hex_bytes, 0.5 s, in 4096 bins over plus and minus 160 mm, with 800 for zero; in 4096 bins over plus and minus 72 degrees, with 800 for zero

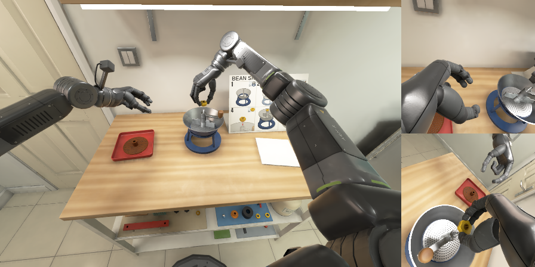R 16 319 542, -2 100 -2, -95 -2 -32, 22, tips 16 29 124, 23 67 125, 6 66 125, -10 43 56, -22 41 51. L -199 311 490, 69 71 18, 25 0 -97, 44, tips 15 -17 124, 24 -76 125, 7 -76 125, -10 -40 66, -22 -39 60. Base. Head -20 41. Camera 554, 1 68 74, 100 -1 0

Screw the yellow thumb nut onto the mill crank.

7D57FE8878007FE7F0ED47EA7B881D80581980D80282480D8008008008008008008078017FF8008008008AF800800800800800800800800800800800800800800800800800800800800
